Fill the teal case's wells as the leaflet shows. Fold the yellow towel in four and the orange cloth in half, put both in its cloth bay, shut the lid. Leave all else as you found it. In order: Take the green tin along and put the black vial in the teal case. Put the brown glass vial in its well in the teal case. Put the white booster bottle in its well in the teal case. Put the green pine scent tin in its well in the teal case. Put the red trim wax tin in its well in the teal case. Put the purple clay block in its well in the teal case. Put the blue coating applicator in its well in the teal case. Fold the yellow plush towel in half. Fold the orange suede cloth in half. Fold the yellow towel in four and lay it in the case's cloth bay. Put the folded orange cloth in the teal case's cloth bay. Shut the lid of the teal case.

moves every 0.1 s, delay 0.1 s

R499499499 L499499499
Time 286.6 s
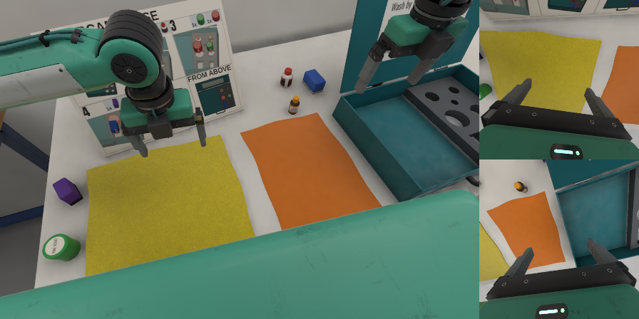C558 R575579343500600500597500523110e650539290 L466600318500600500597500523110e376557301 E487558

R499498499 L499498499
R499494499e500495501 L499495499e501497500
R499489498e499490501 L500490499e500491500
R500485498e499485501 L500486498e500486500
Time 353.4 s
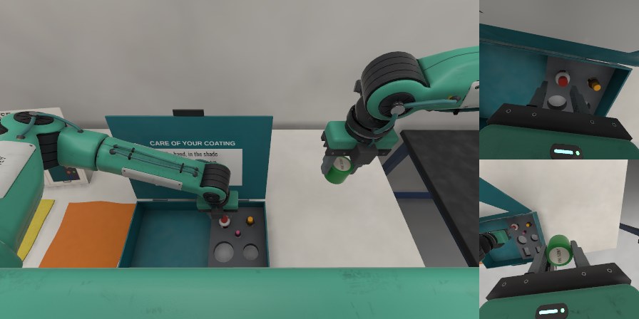C555 R550610314500600500600500500046e636525296 L482670317500600500600500499046e394584321 E500554

R468540484 L463461503e462470487
R469540485 L462464503e461471483
R469540485 L462463503e463471480
R470541485 L462463503e464472477
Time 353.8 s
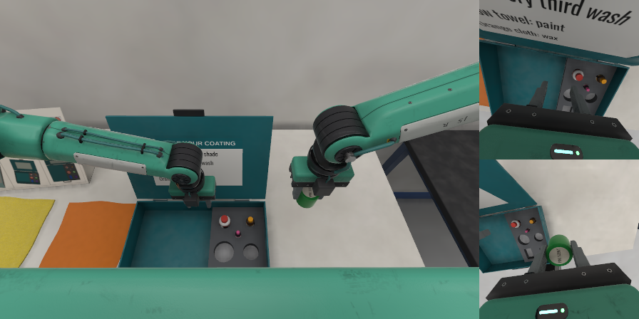C555 R537628308500600499600500500046e620532314 L467654319500600500600500499046e378572314 E500554

R470541485 L462462503e464474473
R470540485501499500500 L463463503e466474471
R471540485 L463463503
R471541485 L463462503
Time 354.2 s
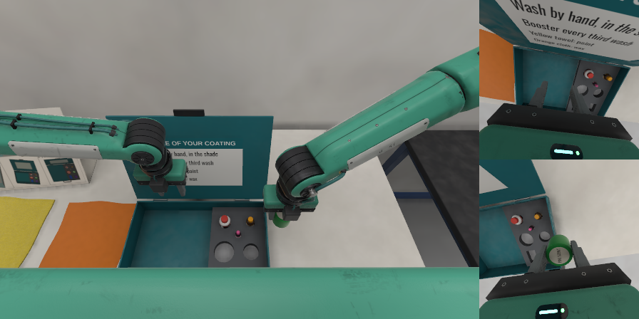C555 R524646302501600500600499500046e601546327 L451638321500600500600500499046e363560301 E500554

R471540485 L463463503
R472540485 L464463503
R474541486 L466465503
R480538489 L479478501
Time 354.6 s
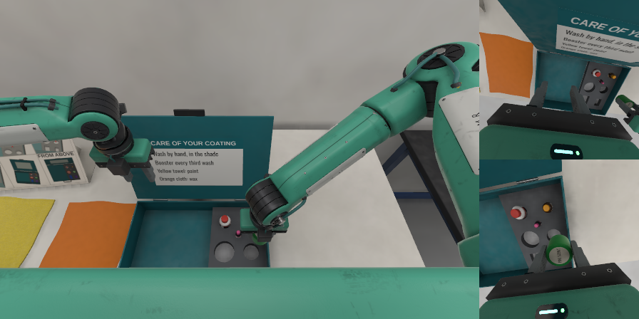C555 R512664296501600500600499500046e584565333 L435622323500600500600500499046e351554284 E500554

R487536493e480530500
R495536496e487526498
R500532498
R501518499
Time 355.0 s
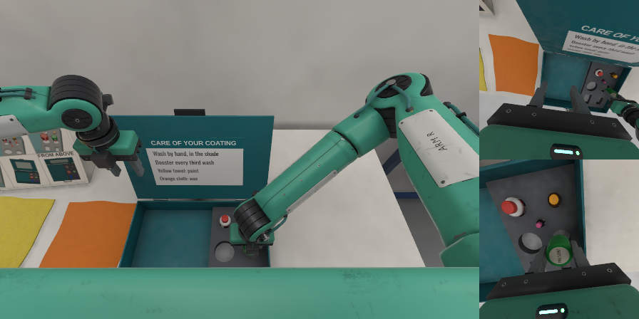C555 R508680294500600500600500500046e578577332 L433620323500600500600500499046e350553283 E500554

R501505499
hold
hold
hold
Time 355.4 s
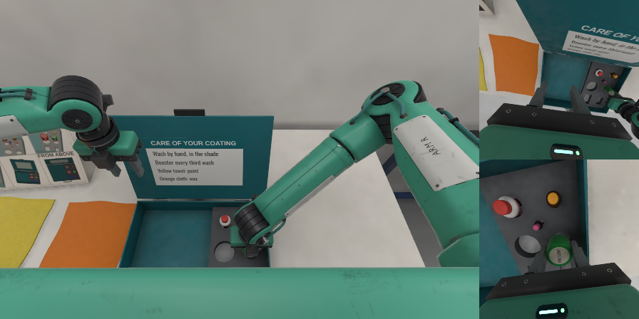C555 R508681294500600500600500500046e578578332 L433620323500600500600500500046e350553283 E500554

hold
R502500500 L502499499
R502500500 L503499499
hold
hold
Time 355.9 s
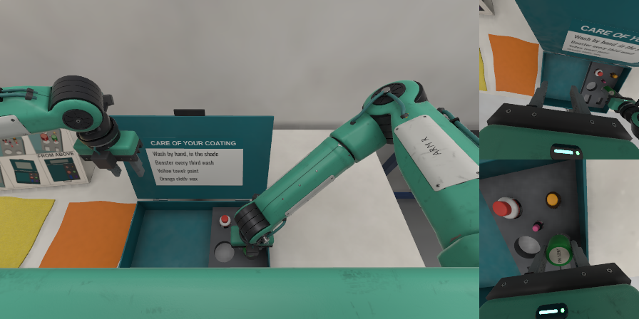C555 R509681295500600500600500500046e578578332 L434620323500600500600500499046e351553283 E500554

hold
R501500499
R501502498e503506498
R502504497e505509497
R502504496e506511496
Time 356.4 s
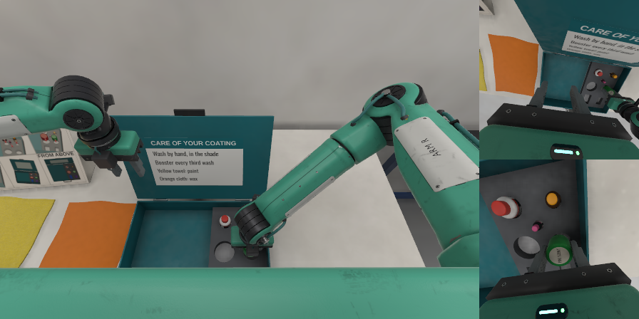C555 R509682294500600500600500500046e580581331 L434620323500600500600500500046e351553283 E500554

R501504496e505511496
R501505497e505511496
R501505498 L501499499
R501505499
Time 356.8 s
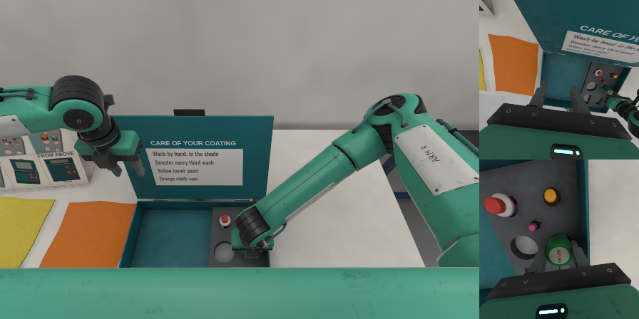C555 R509685293500600500600500500046e581585330 L434620323500600500600500500046e351553283 E500554

R501505499
R500499499
hold
hold
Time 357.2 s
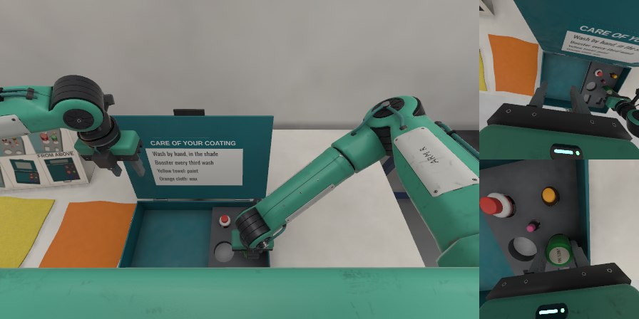C555 R509685293501600500600499500046e581585329 L434620323500600500600500500046e350553283 E500554

hold
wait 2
R500498499
R500496499
R501496500
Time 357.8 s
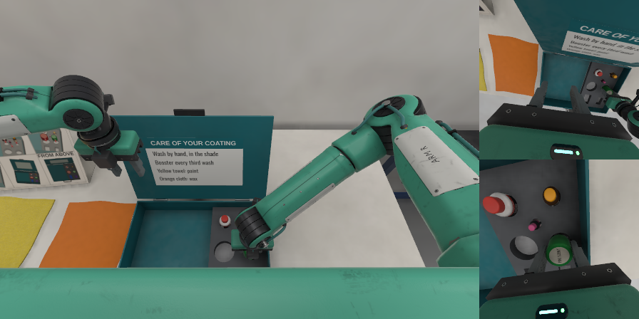C555 R509684293500600500600500500046e581585330 L434620323500600500600500500046e351553283 E500554

R503498500501500500500
R503501499
R502504499
R501505499
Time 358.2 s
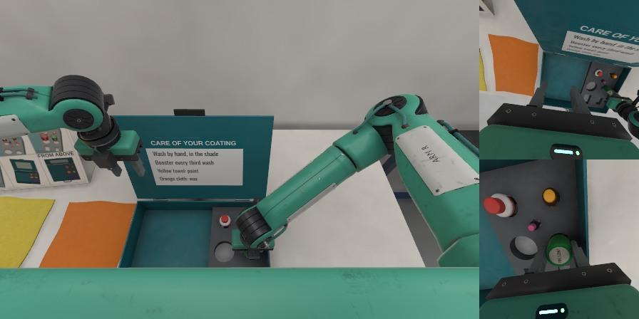C555 R509685293500600501600500500046e582585329 L434620323500600500600500500046e351553283 E500554

R501505499
R501505499
R501505499
R501505499
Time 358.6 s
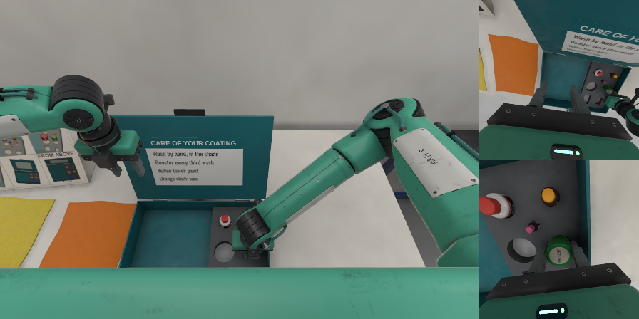C555 R509687293500600501600500500046e581587329 L434620323500600500600500500046e351553283 E500554

R501505499
R501504499
hold
hold
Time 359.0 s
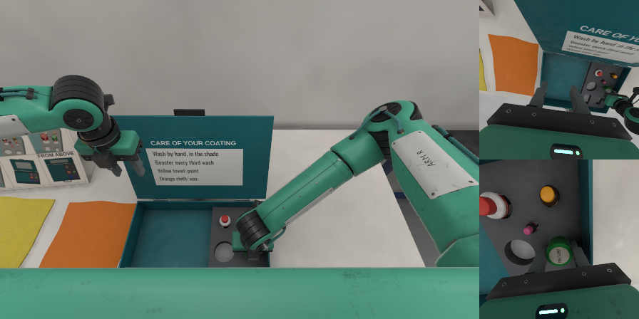C555 R509689293500600501600500500046e581588329 L434620323500600500600500500046e351553283 E500554

R501500499500500500510
R501500499500500500509
hold
hold
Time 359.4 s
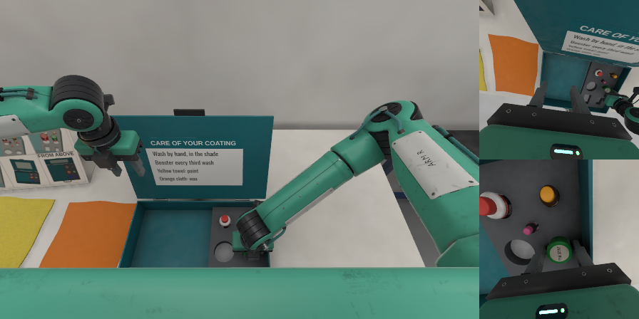C555 R509689293500600501600500500055e581588329 L434620323500600500600500500046e351553283 E500554

R501492499
R500471499
R500452499500501500500
R500444499499502500500
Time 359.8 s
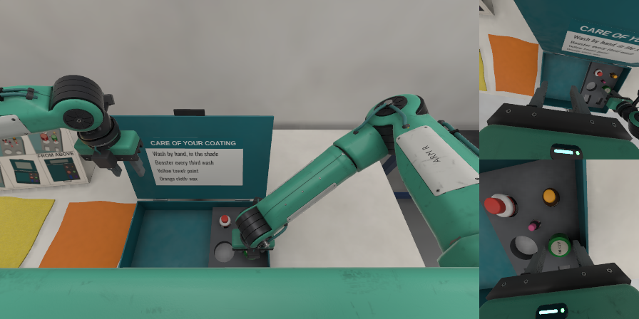C555 R509678293500600501600500500055e583581330 L434620323500600500600500500046e351553283 E500554

R501445498498503501500
R501445498497504501500e511461504
R501445501497504501500
R500446507497504501500
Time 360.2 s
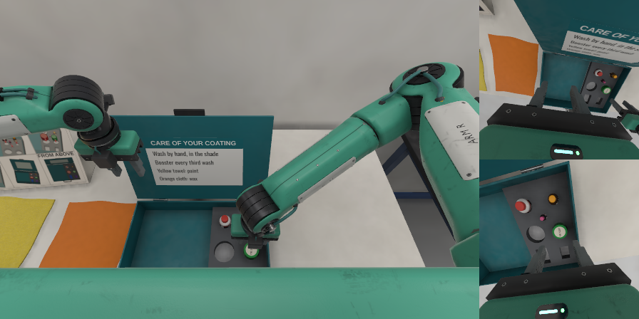C555 R509654294499600498600501495055e587565332 L434620323500600500600500500046e351553283 E500554

R500448514496505501500
R501452523495507501500
R502456530495508501500
R502461536494509502500
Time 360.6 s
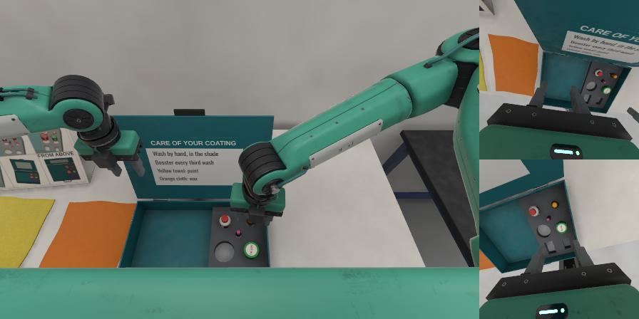C555 R510634303497600492599502485055e597551329 L434620323500600500600500500046e351553283 E500554

R501465540494509502500
R501468544494509502500
R501470545495508502500e511489494
R502472544495508502500e506492496
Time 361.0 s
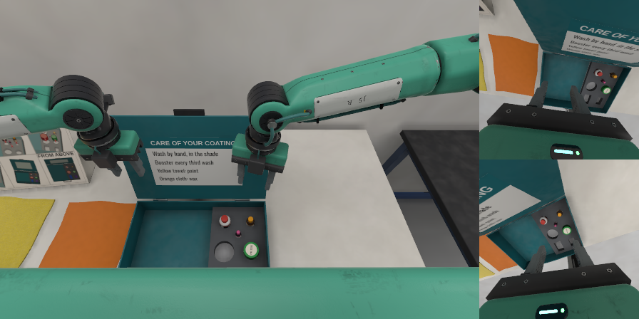C555 R509620321492598483596503473055e604545326 L434620323500600500600500500046e350553283 E500554

R502471543495508502500e502494498
R502471544495508502500e500494499
R502471544495508502500
R501471544495508501500
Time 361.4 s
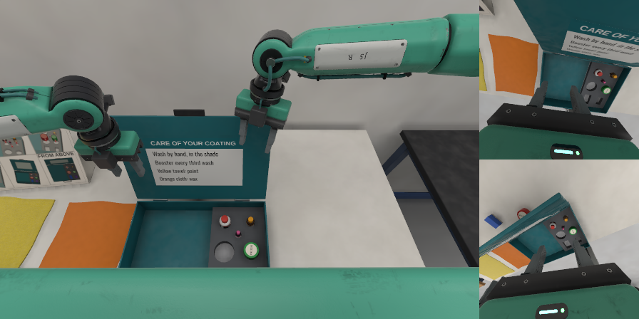C555 R510607341487596476592503461055e605542325 L434620323500600500600500500046e350553283 E500554

R501470545495508501500
R501471544495508502500
R501473544495509502500
R501477544495509502500e478497508
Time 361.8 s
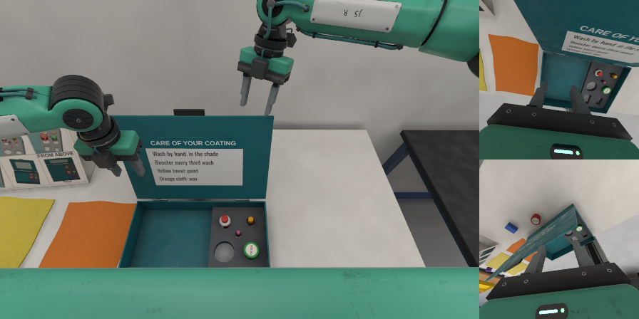C555 R510595360481594470587501450055e599541327 L434620323500600500600500500046e350553283 E500554

R502491539496508501500
R501520523
R501536509500501500500
R502526501
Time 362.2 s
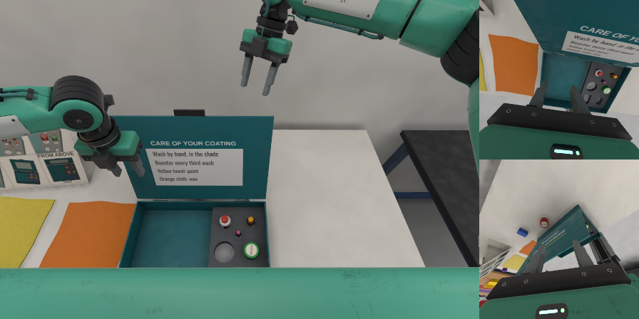C555 R510600372478592467583500444055e593545330 L434620323500600500600500500046e351553283 E500554

hold
hold
hold
hold
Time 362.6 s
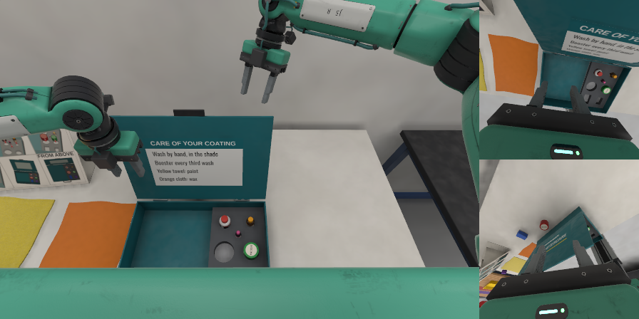C555 R510602372478592468583500444055e593546330 L434620323500600500600500500046e350553283 E500554

R488496494505495499509 L478498498500504500500
R475492488510489497518 L455496496500508500500
R466489484512487496500 L442494493500509500500
R466489484512487496508e473483504 L442494492501509500500
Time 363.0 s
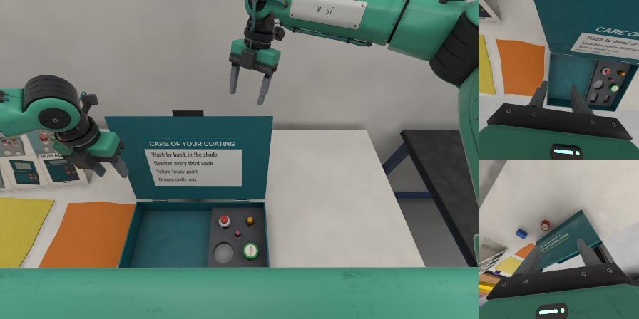C555 R501600368485596476589503455073e588542331 L418619322500600499600500491046e343554266 E500554

R468490486512487496500e474482502 L445495494501510500500
R470490487511488497509e472483502 L447495496500510501500
R471490487511487497500e473485501 L446495497500509501500
R470490487512487497509 L446495496500509501500
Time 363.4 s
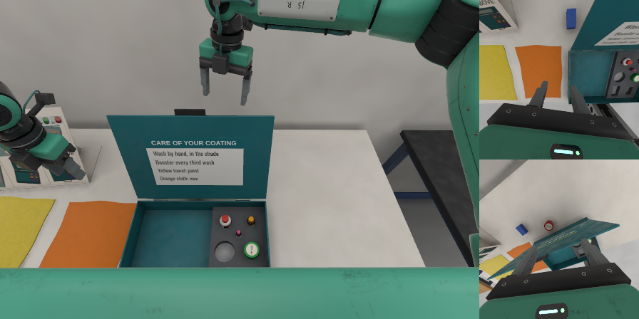C555 R487596363493599491596504473090e577534332 L394617320501600500597499477046e339556245 E500554

R468489486512487496500 L445494495500509501500
R468489485511488496508 L449495494500509500500
R468489486512488497500 L468497496
R472490488511488497500 L491498499500502501500
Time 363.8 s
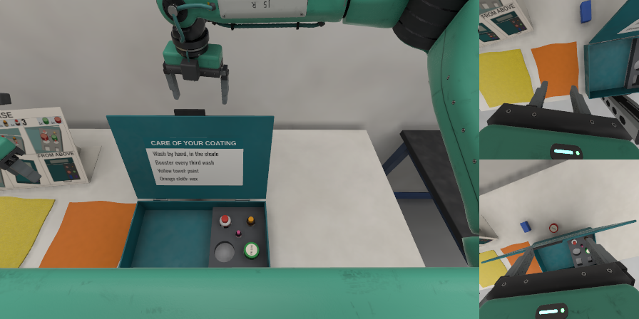C555 R474592358499600508600502492107e565528331 L374616319501600500594499465046e339558232 E500554

R484493492507492498500 L502498500
hold
R502499499
hold
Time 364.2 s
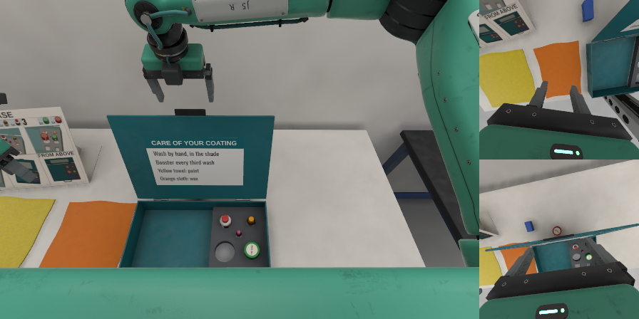C555 R469590356500599514600500499107e560525330 L374616319500600500594500465046e339557232 E500554

hold
hold
R500499498
L500499499
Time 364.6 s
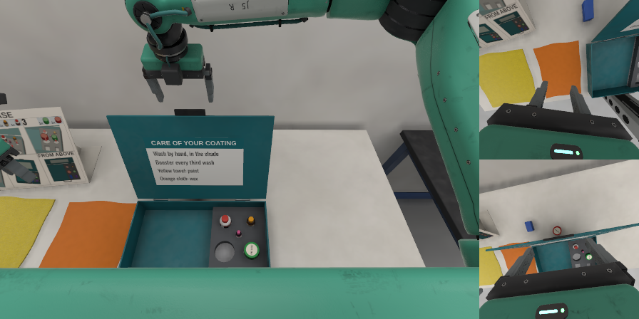C555 R469590356500599514600500499107e560525330 L374616319500600500594500465046e339557232 E500554

hold
hold
R501499498
hold
R501506501
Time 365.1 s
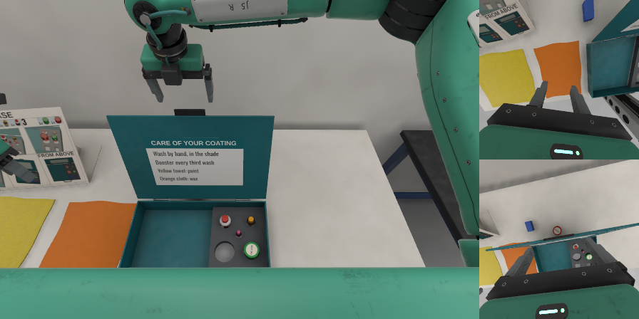C555 R468590356500599514600500499107e560525330 L373616319500600500594500465046e339557232 E500554

R501519507
R501527508
R501524504 L502499499
R501517500500500500500
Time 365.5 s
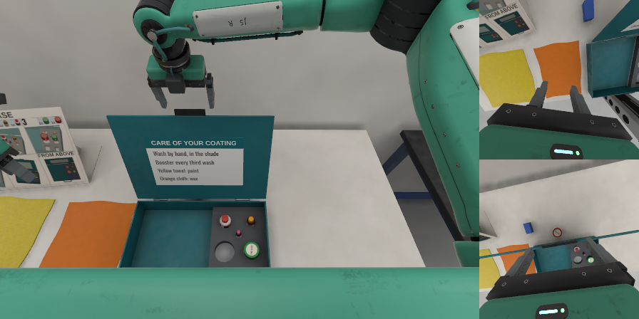C555 R468600359500599514600500499107e559531332 L373616319500600500594500465046e339557232 E500554

R501509498
R501504497
hold
hold
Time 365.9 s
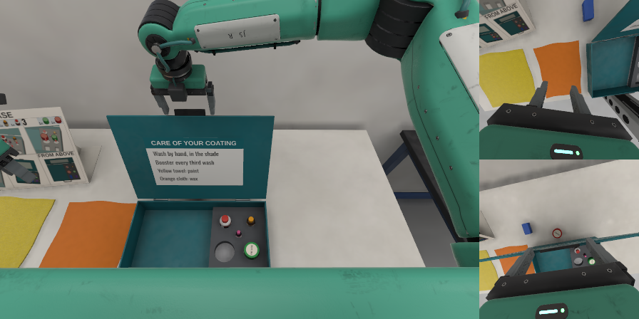C555 R468603358500599514600500499107e558532332 L373616319500600500594500465046e339557232 E500554

R501499499500500500467
hold
hold
hold
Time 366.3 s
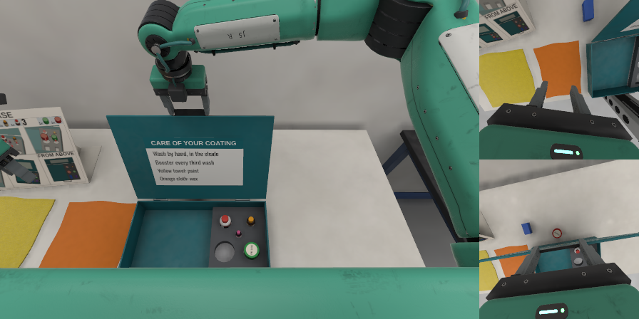C555 R468603358500599514600500499079e558532332 L373616319500600500594500465046e339557232 E500554

hold
R501499499500500500494
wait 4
R502499499
hold
hold
hold
R502493477497500501500
R501488454495500501500e504488497
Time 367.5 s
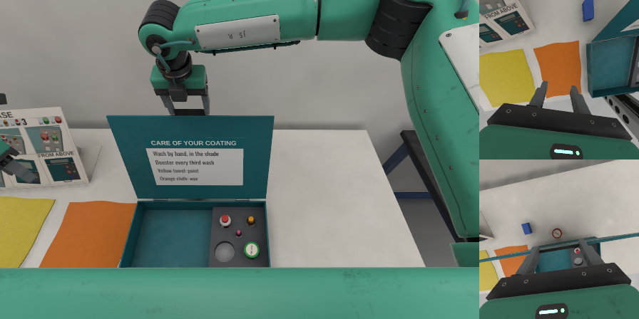C555 R468603358500599513600500499079e559532332 L373616319500600500594500465046e339557232 E500554

R501489442494500501500
R501493442493500500500
R500497442492500500500
R500502444492500500500
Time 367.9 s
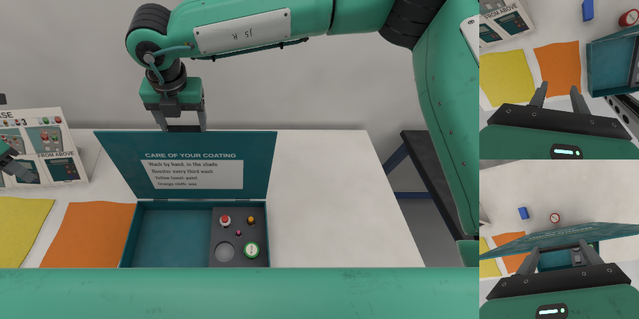C555 R468599335500600505600500499080e560528331 L373616319500600500594500465046e339558232 E500554

R500506444493500500500
R499510443493501500500e491504501
R499514443492501501500e489507501
R499517445493500501500
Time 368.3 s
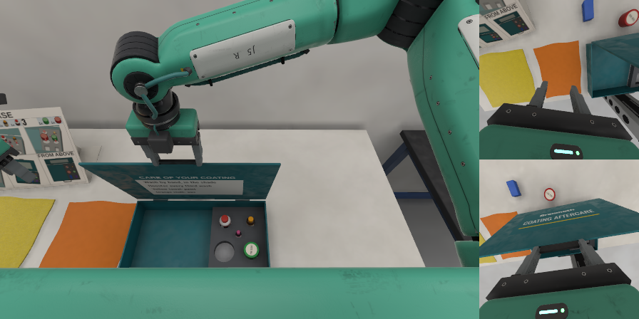C555 R468601311500600496600500499080e557529331 L373616319500600500594500465046e338558232 E500554

R499521448495500500500
R498524450497500500500
R498528452
R498530453
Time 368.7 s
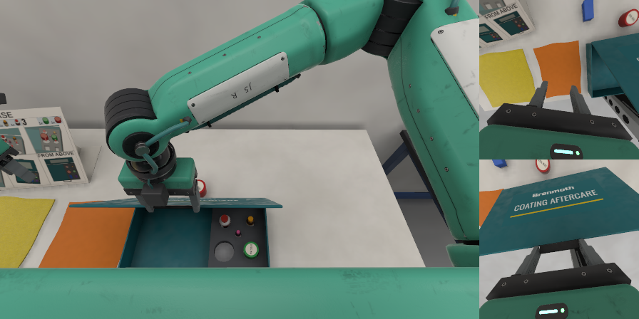C555 R468611290500600491600500500080e548533332 L373615319500600500594500465046e338557232 E500554

R499525465e477509498
R500512482
hold
hold
